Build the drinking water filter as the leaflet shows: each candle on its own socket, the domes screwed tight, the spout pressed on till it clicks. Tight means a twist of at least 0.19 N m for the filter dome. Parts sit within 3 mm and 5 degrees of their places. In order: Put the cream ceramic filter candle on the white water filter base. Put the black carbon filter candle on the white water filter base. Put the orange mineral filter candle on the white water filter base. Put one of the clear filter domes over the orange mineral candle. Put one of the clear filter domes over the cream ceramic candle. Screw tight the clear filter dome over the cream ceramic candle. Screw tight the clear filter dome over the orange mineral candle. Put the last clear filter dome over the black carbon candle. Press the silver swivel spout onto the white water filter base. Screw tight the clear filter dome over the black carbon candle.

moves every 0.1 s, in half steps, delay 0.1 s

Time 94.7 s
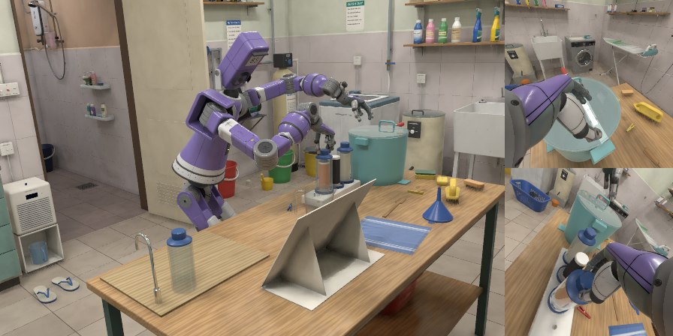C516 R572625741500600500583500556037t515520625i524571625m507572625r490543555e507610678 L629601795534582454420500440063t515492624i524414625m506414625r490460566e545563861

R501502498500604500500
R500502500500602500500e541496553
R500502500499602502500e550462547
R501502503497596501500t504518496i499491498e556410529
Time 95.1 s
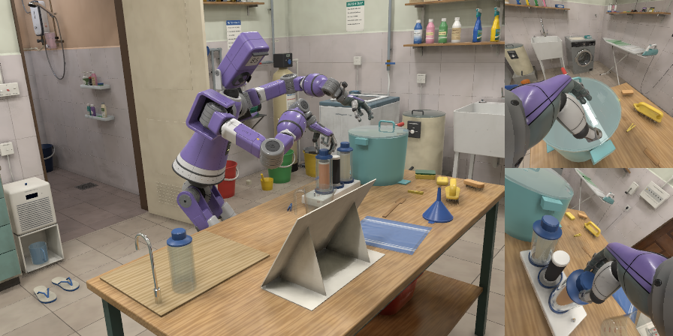C516 R572625741500600501597500475037t514520624i524571625m507572625r490543555e513611686 L630601795534582454420500440063t515492624i524414625m506414625r490460566e545563861

R501502503497594501500e558360521
R499502502499594502500e553344532
R500502500499598502500e543362554
R500500500499588502500e528400561
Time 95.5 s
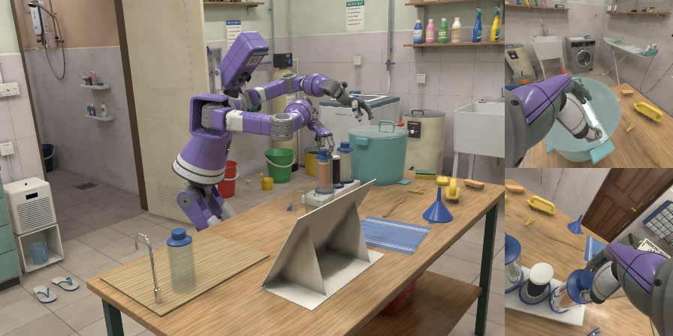C516 R572626741501600500558500419037t514521624i524571625m507573625r490543555e524586692 L629601795534582454420500440063t515492624i524414625m506414625r490460566e545563861

R500502500499568502500t504516497i498491498m500492498e516436550
R500500500502542501500t502507499i499496499m500496499e509462533
Rt499500500i501500500m500501500
R502498501t499499500i500501500e502482508
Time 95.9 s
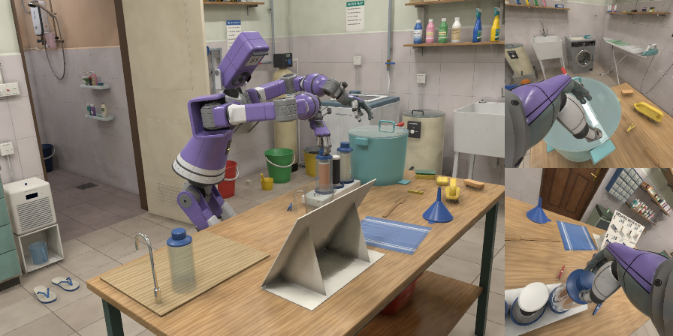C516 R572625741501600500519500402038t515520624i524572625m507573625r490543555e529571702 L629601795534582454420500440063t515492624i524414625m506414625r490460566e545563861

R499496502t500499500i500502500m500502500e499478504
R499496502499484502500t500498500i500502500m500502500e493466495
R500498500499462502500t500496500i500504500m500504500e487454486
R501498498500436500500t501492500i500509500m500509500r500498504e477442470
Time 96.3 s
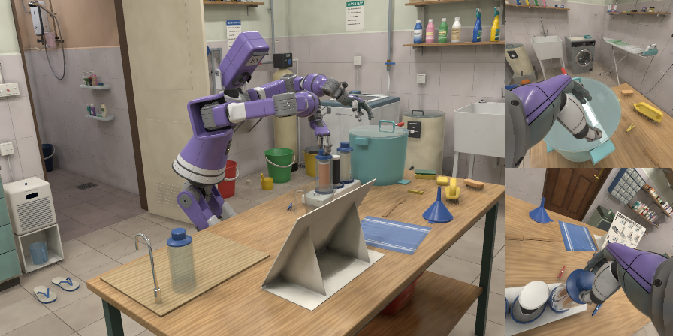C516 R572625741500600500527500404043t514518624i524575625m507576625r490543555e528566702 L630601795534582454420500440063t515492624i524414625m506414625r490460566e545563861

R500500500500414500500t501494500i500507500m500507500r500499505
R498500499500400500500m500503500r500499505
R498500499502394501500r500499506
R500500500502396501500r500499505
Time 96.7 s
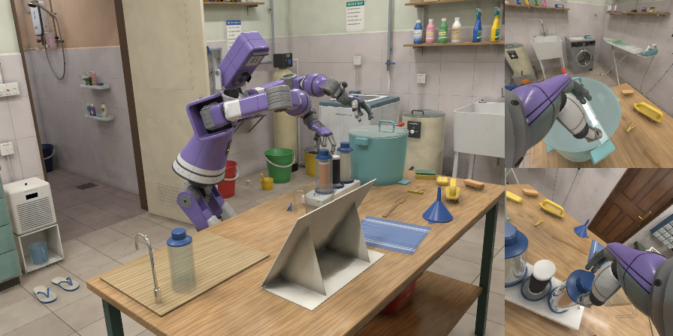C516 R572625741500600499579500439056t515511625i524582625m507583625r490542561e522559692 L629601795534582454420500440063t515492624i524414625m506414625r490460566e545563861

R500500500500394500500r500499504
R500500500501396498500e443512424
R501500498503394499500r500500501
R501498498502402501500
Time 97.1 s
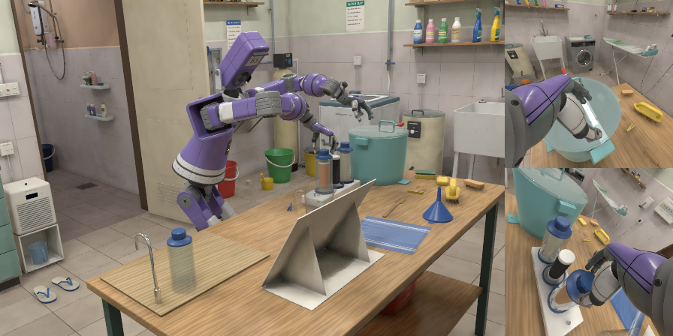C516 R572625741500600499599500512056t515511624i524582625m507582625r490540565e512561676 L629601795534582454420500440063t515492624i524414625m506414625r490460566e545563861

R501500498502414501500
R503500499503420499500
R503500499503422499500
R503498499502424501500e510560500
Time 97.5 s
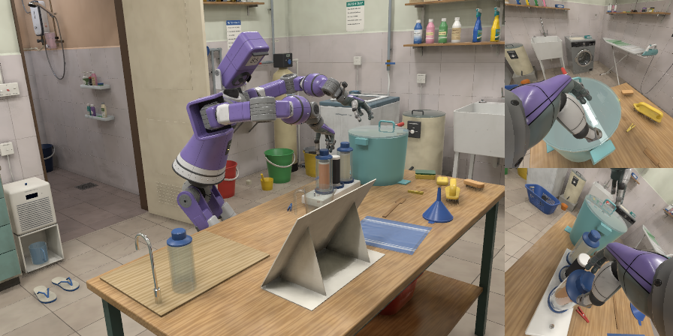C516 R572625741500600499573500569056t515511624i524582625m507582625r490540566e506564669 L629601795534582454420500440063t515492624i524414625m506414625r490460566e545563861

R501500498500426500500e519574508
R501502498500434500500t501505500i499497500m500498500
R500502500500452500500t500501500i499499500m500499500
R500500500500474500500t500505500i500495500m500495500
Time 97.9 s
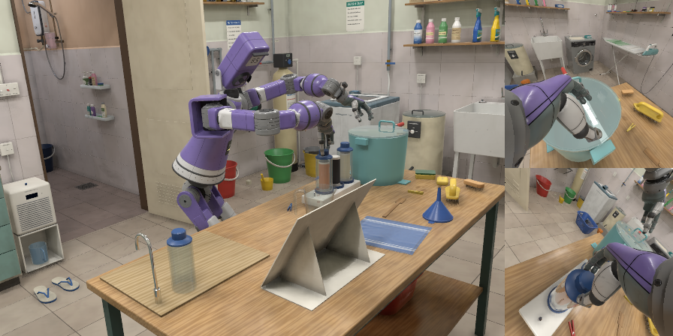C516 R572625741500600500531500595053t515513625i524581625m507581625r490540566e509577671 L630601795534582454420500440063t515492624i524414625m506414625r490460566e545563861

R500504500t500504500i500495500
R500504500i500495500m500495500
Rt500504500i500495500m500495500
R500502500t500504500i500495500m500496500
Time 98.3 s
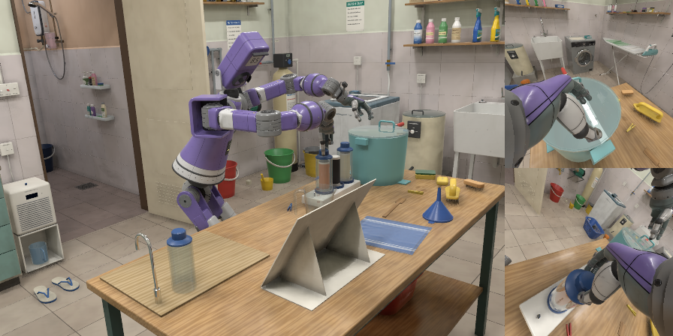C516 R572626741500600500524500597044t515517625i524576625m506576625r490540566e511578672 L629601795534582454420500440063t515492624i524414625m506414625r490460566e545563861

Rt500499500i500495500m500496500
Ri500499500m500496500
Rm500496501
R501500498500508500500t500502500i500498500m499500500
R501500498500528500500t501509499i499495499m500498499r500500499
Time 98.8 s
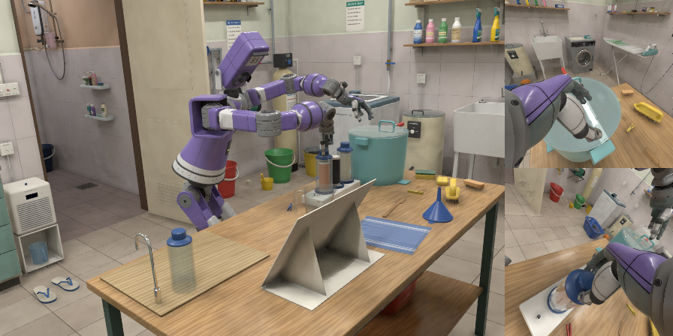C516 R572626741500600500524500597041t515516625i524573626m506571625r490540566e511578672 L630601795534582454420500440063t515492624i524414625m506414625r490460566e545563861

R498502499500550500500t501514498i499492499m500495498r500500497
R498500499500568500500
R500500500500580500500t502514497i499491498m500493498r500500497e482454487
R499500502500584500500t503515497i499490498m500492498r500500497e491462496
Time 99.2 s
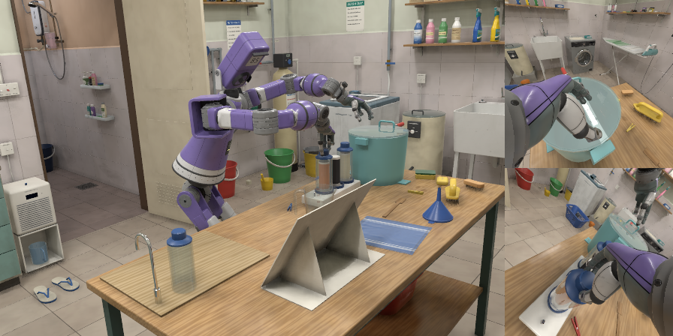C516 R572626741500600500554501584038t514519624i524572626m506572625r490541563e507575669 L630601795534582454420500440063t515492624i524414625m506414625r490460566e545563861

R499500502501584498500t503517497m499492498
R499500502501588498500t503518497i499490498m499491498r500500497
R499500502500596500500t504518497
R499500502500604500500r500501497
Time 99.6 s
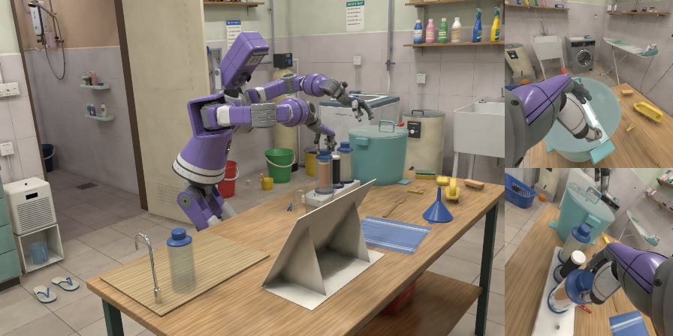C516 R572626740500600500593500537037t514519624i524571626m506571625r490541560e507569669 L630601795534582454420500440063t515492624i524414625m506414625r490460566e545562861

R501500503500606500500
R499500504500608500500e560490578
R499500504497606501500m500492497r500501499
R499502504497606501500e554490591
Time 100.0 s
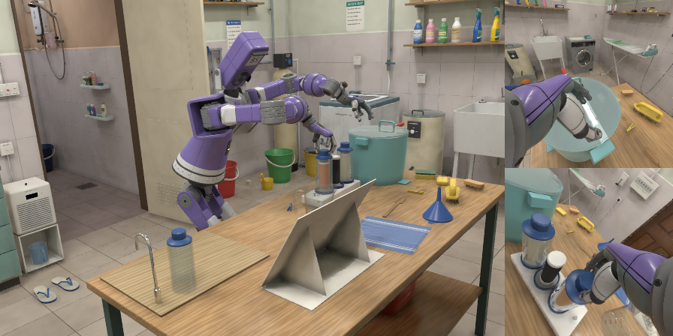C516 R572626740500600501593500463037t513519624i524571626m506570625r490542557e517568681 L629601795534582454420500440063t515492624i524414625m506414625r490460566e545562861

R499502504499608502500e545472594
R499500504499600502500e534462592
R501500506499578502500e522472571
R502500504499552502500t504511499i499494499m500495499e512478550
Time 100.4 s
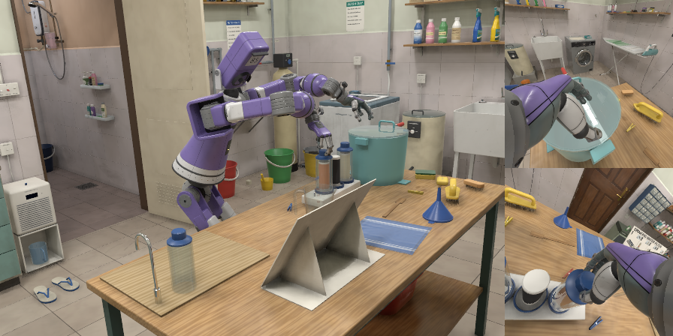C516 R572626740500600500542500409037t513519624i524571626m506571625r490542557e526563699 L629601795534582454420500440063t515492624i524414625m506414625r490460566e545562861

R502498504500526500500t501502500i500499500m500499500
Rt500499500i500501500m500501500
R502496504t501498500i500501500
R501496503499492502500t501498500i500502500m500501500
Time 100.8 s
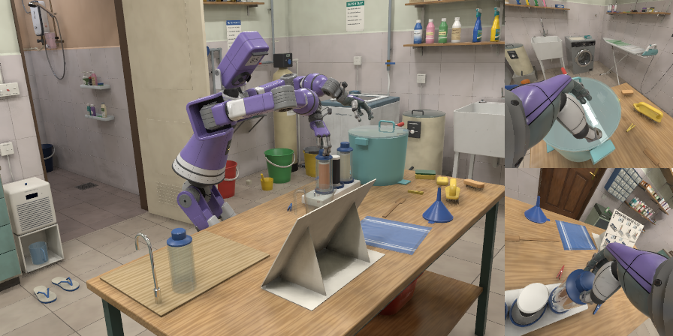C516 R572626740501600500519500402039t512518625i524572626m505572626r490542557e528560705 L629601795534582454420500440063t515492624i524414625m506414625r490460566e545562861

R499498502499472502500t501497500i500502500m500502500
R499500502499448502500t501494499i500509499m500507499r500499503
R500500500502422501500t501494500i500509499m501510499r500499505e474478446
R498500499502404501500t502496500m501507500r500499505 Le501494498
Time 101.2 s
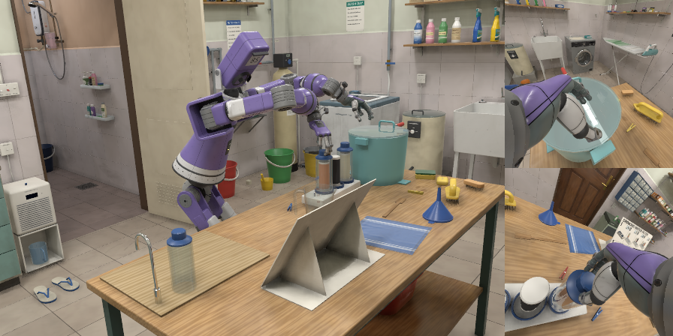C516 R572625741500600500538499408047t513514624i524576626m505576626r490542557e526559701 L630601795534582454420500440063t515492624i524414625m506414625r490460566e545562861

R498498499500396500500t501499500i500502500r500499505
R500498500500394500500r500499504
R498504499502396501500m500499500r500499503e449512419
R500500500502396501500r500500502
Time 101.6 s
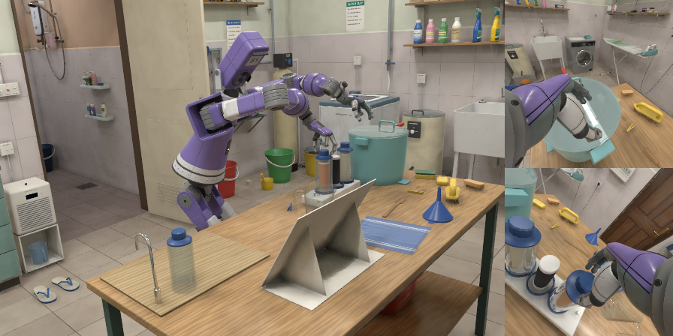C516 R572625741500600499591500457057t514511624i524583625m506583625r490540564e518557686 L629601795534582454420500440063t515492624i524414625m506414625r490460566e545562861

R500498500500394500500e447512432
R498502499502400501500t501500500e460504456
R501500498502410501500
R503498499503422499500
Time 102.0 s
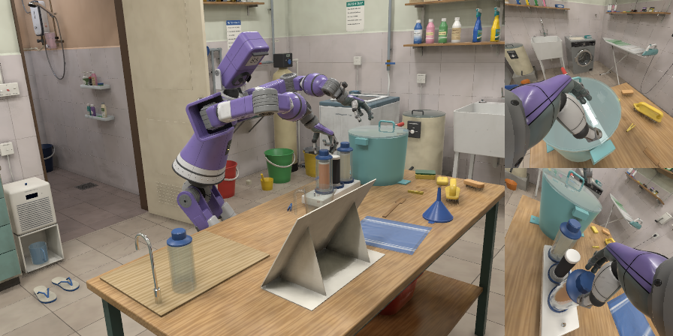C516 R572626741500600499597501523056t514511624i524582625m506582625r490540566e508558673 L629601795534582454420500440063t515492624i524414625m506414625r490460566e545562861

R503500499503426499500
R503500499503428499500e504560488
R502500501502424501500t500501500i500499500m500499500e516582499
R501502498502430501500t500503500e520576509
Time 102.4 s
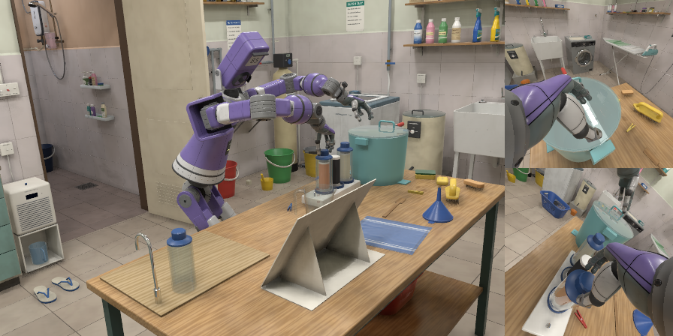C516 R572625741500600499569500572056t515511624i524582625m506582625r490540566e506565669 L629601795534582454420500440063t515492624i524414625m506414625r490460566e545562861

R500502500500440500500t500508500i499496500m500496499r500500499
R500502500500458500500t500505500i500495500m500495500r500500501
R500502500t500504500i500495500m500495500
Rt500503500i500495500m500496500r500500501
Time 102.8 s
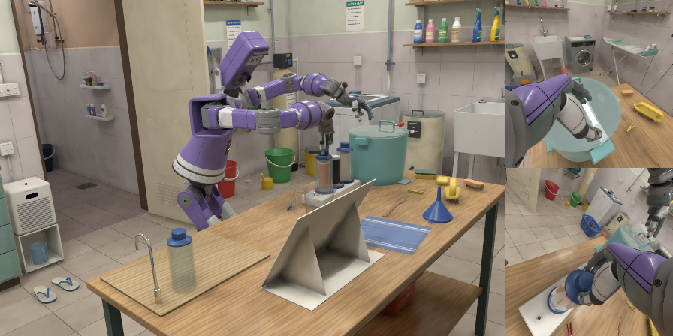C516 R572625741500600500526500597047t515517624i524579625m506579625r490540565e511576672 L630601795534582454420500440063t515492624i524414625m506414625r490460566e545561861

R500504500498500499500t500499500i500495500m500495500
Ri500495500m500495500
Ri500495500m500495500
Ri500495500m500495500
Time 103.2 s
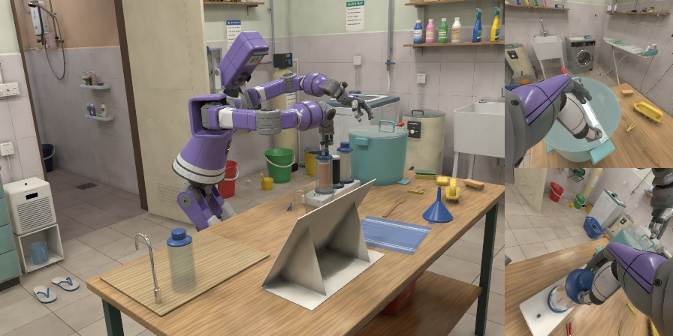C516 R572626741500600500524500597042t515516624i524573625m506573625r490540566e511577672 L629601795534582454420500440063t515492624i524414625m506414625r490460566e545561861

Rt500504500i500499500m500499500r500500499
Rt500511499i499496499m500496499r500500497
R499500497500514500500t501518497i499493498m500494497
R501500498500534500500i499492498m500492497r500500497
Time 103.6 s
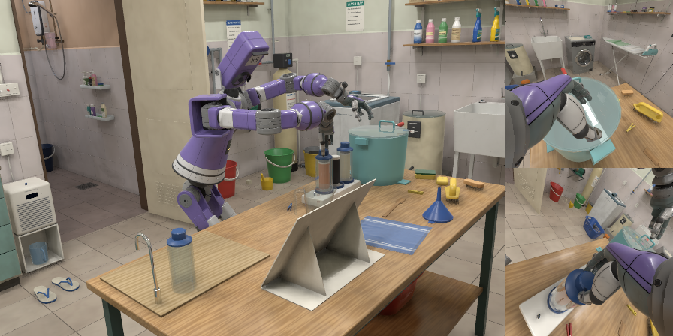C516 R572626741500600500525500597038t515518624i524571625m506571625r490540565e511577672 L630601795534582454420500440063t515492624i524414625m506414625r490460566e545561861

R500500500500556500500t501517497i499490498m499490497r500500497
R500500500500572500500r500500497
R500500500500578500500t502517497r500500497e482454487
R498500499500580500500r500500497e490474493
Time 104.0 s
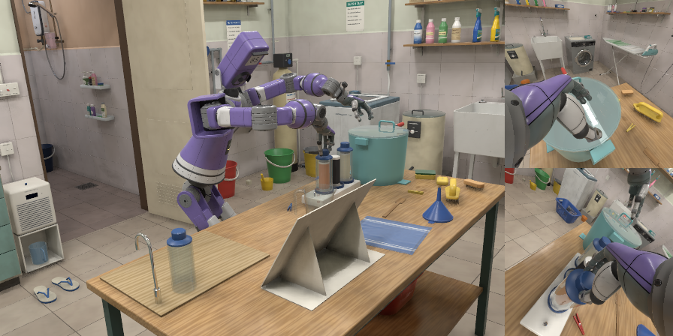C516 R572626741500600499563501577037t514519624i524570625m506570625r490540561e507572669 L629601795534582454420500440063t515492624i524414625m506414625r490460566e545561861

R498500499501580498500e503512502
R500500500501586498500r500501497
R500500500500596500500
R499500502500604500500
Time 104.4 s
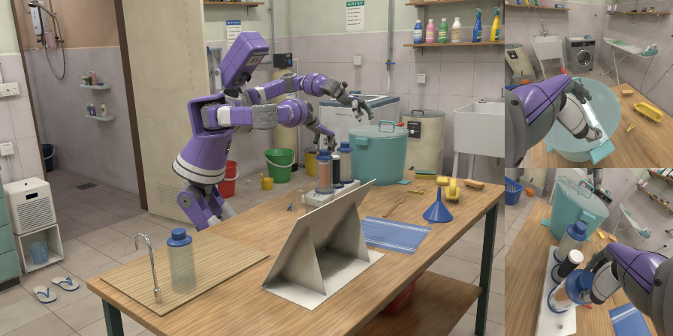C516 R572626740500600500596500526037t514519624i524571625m506571625r490541557e507571669 L630601795534582454420500440063t515492624i524414625m506414625r490460566e545562861

R499500502500606500500t503517497r500501499
R499500502500606500500e559488577
R501500503500606500500
R499502504499604502500e551480591
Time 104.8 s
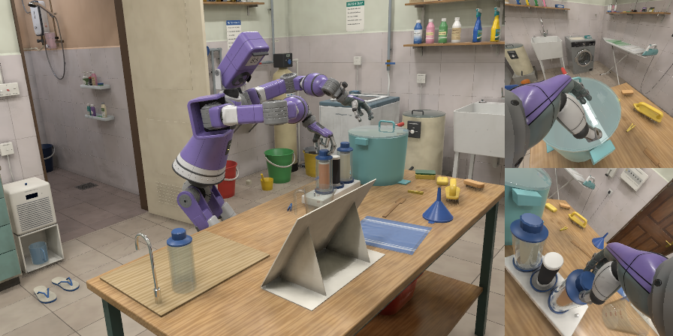C516 R572626740500600501588500452037t514519624i524570625m505570625r490542556e518570681 L630601795534582454420500440063t515492624i524414625m506414625r490460566e545562861

R499502504499606502500e543464596
R499500504499598502500e533452593
R499500504499576502500e520464572
R499500504499552502500t503510499i499495499m500495499
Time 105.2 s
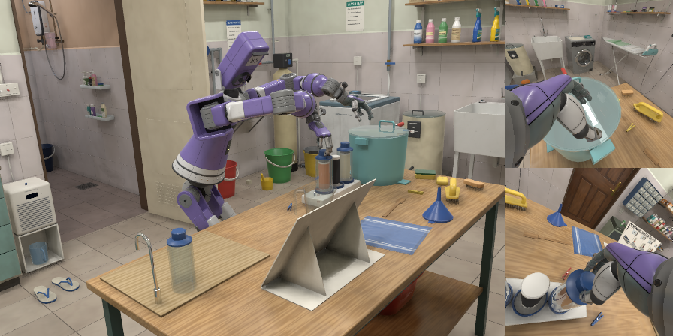C516 R572626740501600500534500406037t513519624i524570625m505570625r490542556e526563699 L629601795534582454420500440063t515492624i524414625m506414625r490460566e545562861

R499498504499524502500t500501500i500499500m500499500
Rt500499500i500501500m500501500
R501496503t501498500i500501500
R501496503502490501500t501498500i500502500m500501500
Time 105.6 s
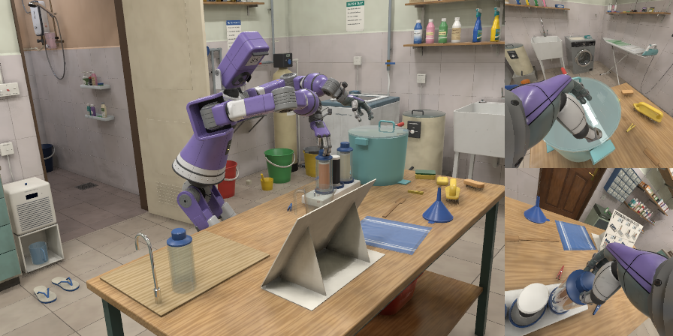C516 R572626740500600499519499402040t512517624i524572626m505573626r490542556e528562705 L630601795534582454420500440063t515492624i524414625m506414625r490460566e545562861

R499498502502470501500t500497500i500502500m500502500e491486482
R499500502502444501500t501493500i500510500m500509499r500499503
R499500502500418500500t501495500m501511499r500499505
R498502499500402500500t502497500m501507499r500499505e466484430
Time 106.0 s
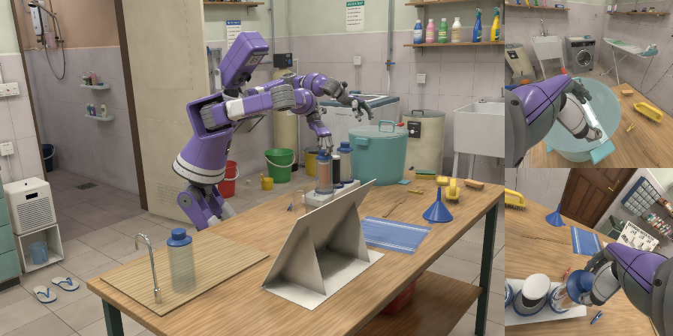C516 R572626741500600500547500412051t513513624i524578626m505579625r490542558e526559701 L630601795534582454420500440063t515492624i524414625m506414625r490460566e545561861

R498500499500398500500m501502500r500499506
R498498499500394500500m500499500r500499505
R500498500500392500500e444502415
R501502498502394501500m500499500r500500502
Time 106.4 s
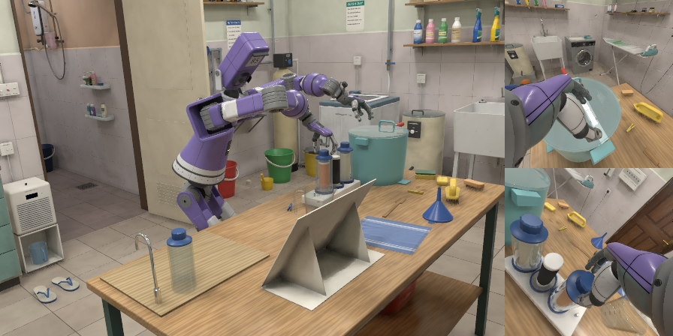C516 R572626741500600499595500468057t515511624i524582626m506583625r490540565e518558685 L629601795534582454420500440063t515492624i524414625m506414625r490460566e545562861

R501500498502394501500
R498502499502400501500e460506456
R501500498502414501500
R504498498503424499500
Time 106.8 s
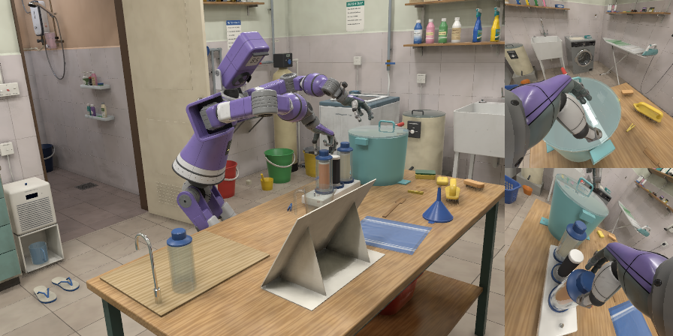C516 R572626741500600499591501541056t515511624i524582626m506582625r490540566e508559672 L630601795534582454420500440063t515492624i524414625m506414625r490460566e545562861

R503500499503428499500
R503500499501426498500e506556492
R500500500500426500500t500501500i500499500m500499500e516584499
R498500499502432501500t500503500
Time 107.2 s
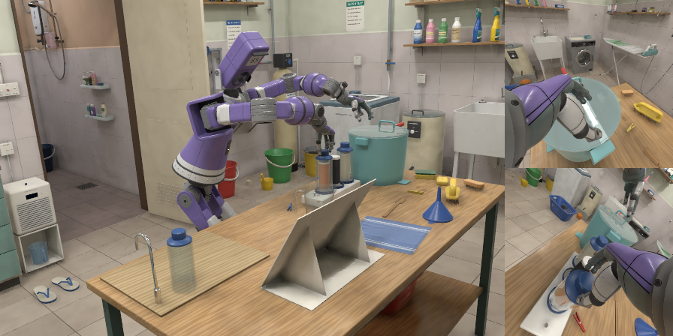C516 R572625741500600500557500582056t515511624i524582626m506582625r490540566e507566669 L629601795534582454420500440063t515492624i524414625m506414625r490460566e545562861

R498504499502440501500t501508500i499497500m500497500r500500499
R502500501500460500500t500503500i500497500r500500501
R502504501498482499500t500504500i500495500m500495500r500500501
R500502500498496499500t500504500i500495500m500495500
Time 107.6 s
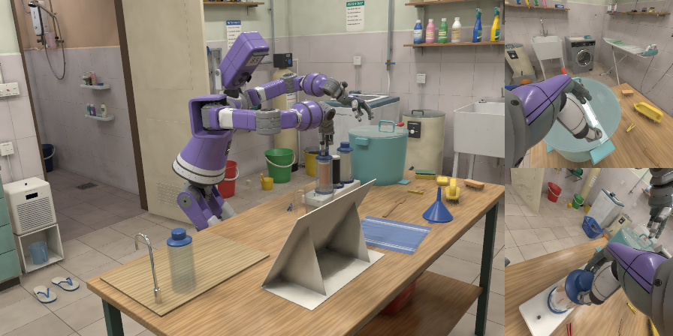C516 R572626741500600500525500597048t515516624i524579626m506579625r490540566e511576672 L630601795534582454420500440063t515492624i524414625m506414625r490460566e545562861

R501502498i500494500m500495500
R501502498t500499500i500494500m500495500r500500499
Ri500494500m500495500
Ri500499500m500495500
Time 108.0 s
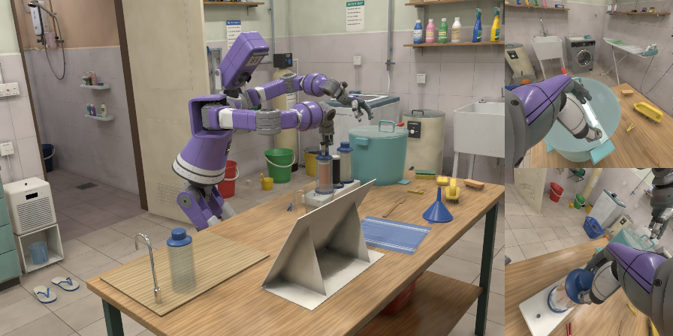C516 R572626741500600500524500597041t515518625i524574626m506574625r490540567e511577672 L629601795534582454420500440063t515492624i524414625m506414625r490460566e545562861

Rm500495500
Rt500505499i499496499m500499499
R498500499500516500500t501514498i499491498m500495498r500500498
R498500499500536500500t501521496i499488497m500491497r500500497
R500500500500558500500t502520496m500491497r500500497
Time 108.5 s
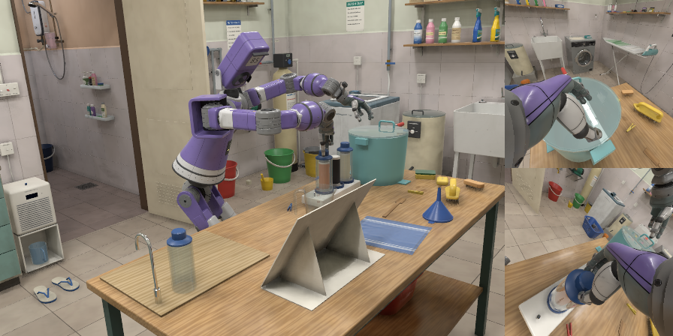C516 R572626741500600500528500596038t515518624i524571625m506571625r490540565e510576672 L630601795534582454420500440063t515492624i524414625m506414625r490460566e545562861

R500500500500572500500t503521495i498487497m500490496r500500497
R500500500500578500500t503522495r500500497
R498500499500580500500r500500497
R500500500501582498500m499490497r500500497
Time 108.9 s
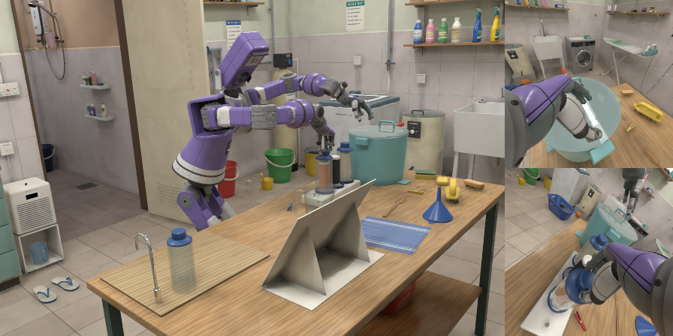C516 R572627741500600499570501572036t514519624i524571625m506570625r490540561e506570668 L629601795534582454420500440063t515492624i524414625m506414625r490460566e545562861

R499500502500588500500
R499500502500596500500t504521495r500501497
R499500502500604500500
R499500502500608500500
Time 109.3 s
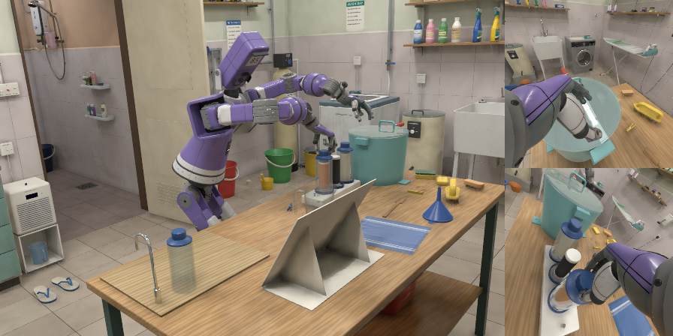C516 R572627740500600500599500516036t514519624i524571625m506570625r490541558e510566672 L630601795534582454420500440063t515492624i524414625m506414625r490460566e545562861

R501500503500606500500r500501499e557494576
R501500503498606499500
R499500504497608501500e552498590
R499502504499606502500e544490591
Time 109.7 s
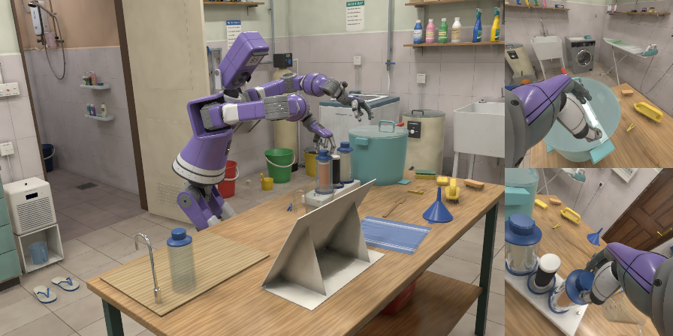C516 R572627740501600501582500442036t514519624i524570625m505570625r490542556e521566686 L629601795534582454420500440063t515492624i524414625m506414625r490460566e545562861

R499500504499594502500e531472585
R499500504499572502500e519472567
R499500504499546502500t503511499i499494499m500495499
R502498504500522500500t500499500i500499500m500499500
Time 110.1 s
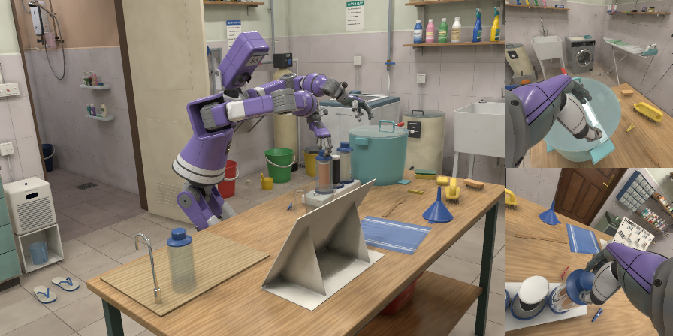C516 R572627740501600500529500404036t513519624i524570625m505570625r490542556e527562702 L629601795534582454420500440063t515492624i524414625m506414625r490460566e545562861

R502496504i500501500m500501500
Rt501499500i500501500m500501500
R499496504501488503500t501498500i500502500m500502500
R498498503501468503500t500497500i500503500e491484484
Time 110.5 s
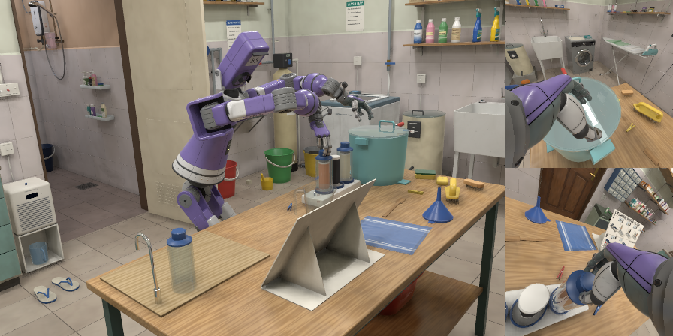C516 R572626740501600500519500402040t513517624i524572626m505573625r490542556e528562704 L629601795534582454420500440063t515492624i524414625m506414625r490460566e545562861

R499500502502442501500t501492500i500511499m501509499r500499504
R500500500500416500500t501495500m501510499r500499505
R498502499499402502500i500506499r500499505e463484426
R498500499500396500500t501500500i500501500m500502500r500499506
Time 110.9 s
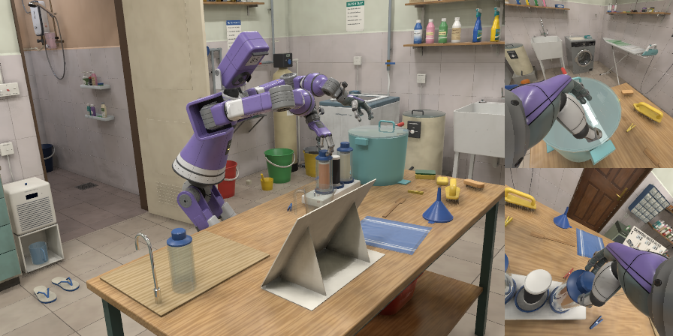C516 R572626741500600500556500417055t514511624i524581625m506581625r490541559e525559697 L630601795534582454420500440063t515492624i524414625m506414625r490460566e545562861

R500498500500394500500r500499505
R498502499502396501500e446504419
R498502499502398501500
R498500499502394501500
